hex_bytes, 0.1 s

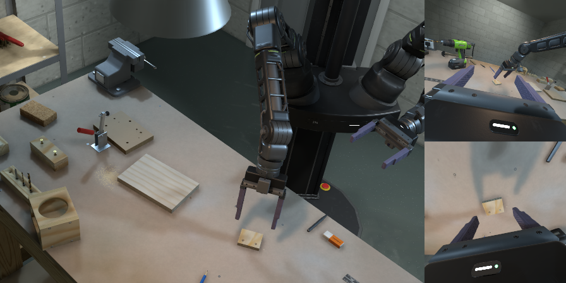R 247 1273 1143, -9 93 -35, 96 0 -27, 92. L 558 1113 1287, -77 7 -63, -63 -7 77, 110. Camera 1349, 6 66 75, 100 -10 0

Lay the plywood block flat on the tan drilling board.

807804834800800800412800800800800800800000
